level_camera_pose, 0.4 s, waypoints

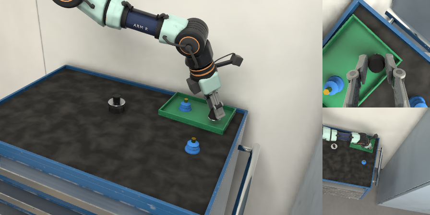R 181 450 764, 40 91 13, 32 0 -95, 30. Base. Camera 502, 3 51 86, 100 -6 0
R545612441540591513532500405030 B500500500

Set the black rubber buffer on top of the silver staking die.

R527602444540591513531500405021
